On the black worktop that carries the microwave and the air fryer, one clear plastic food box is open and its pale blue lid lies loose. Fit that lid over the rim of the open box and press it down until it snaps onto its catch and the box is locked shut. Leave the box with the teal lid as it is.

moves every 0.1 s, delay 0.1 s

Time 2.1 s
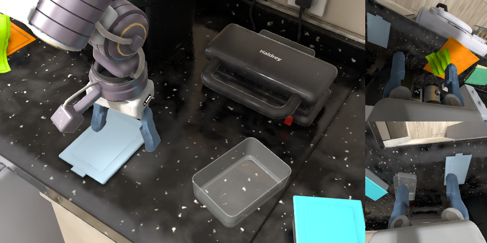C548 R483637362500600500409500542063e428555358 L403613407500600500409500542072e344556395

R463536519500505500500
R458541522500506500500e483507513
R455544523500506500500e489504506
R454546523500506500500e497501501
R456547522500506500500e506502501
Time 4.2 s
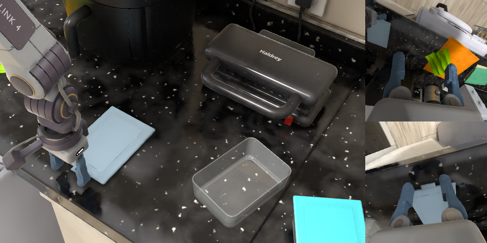C548 R455687382500600500418500557046e436574376 L403613407500600500409500542072e344556395

R503506505500500500460
R502503503500500500460
R501501502501500500465
hold
hold
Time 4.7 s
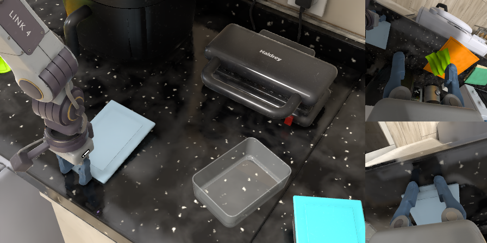C548 R456690383500600500418500557028e438577378 L403613407500600500409500542072e344556395

hold
R500501501500500500500
hold
hold
hold
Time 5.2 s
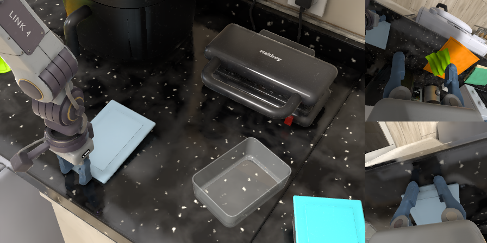C548 R456690383500600500418500557027e438577378 L403613407500600500409500542072e344556395

R501489500
R502476499
R506458497500502500500
R510448495499504501500
R523448490498506502500
R537455484497507502500
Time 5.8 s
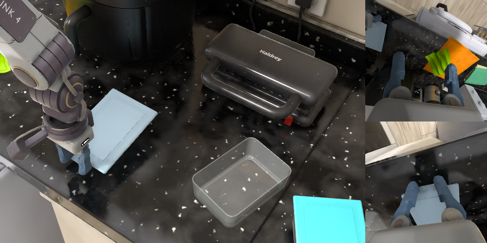C548 R458679383500600500419500558027e435568372 L403613407500600500409500542072e344556395

R552470478497508502500
R561483474497508502500
R566493472497509502500
R567498470497509502500
R567500470497509502500
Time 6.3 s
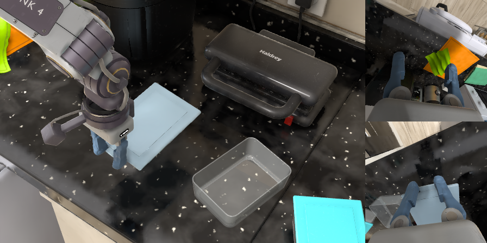C548 R477667375496600497425499566027e444563362 L403613407500600500409500542072e344556395

R566501470497508502500
R561503473498507501500
R555505476498507501500
R545508480
R535509484499505500500
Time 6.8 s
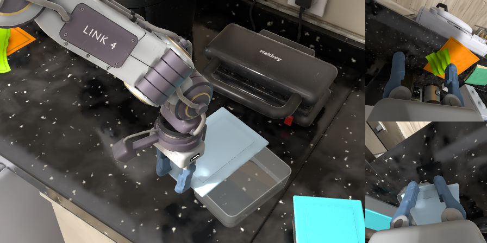C548 R502668364492600494433499574027e461571356 L403613407500600500409500542072e344556395

R522507490
hold
hold
hold
R501500500
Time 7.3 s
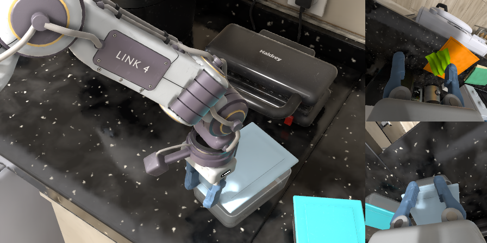C548 R511670360492599494436500577027e467576353 L403613407500600500409500542072e344556395

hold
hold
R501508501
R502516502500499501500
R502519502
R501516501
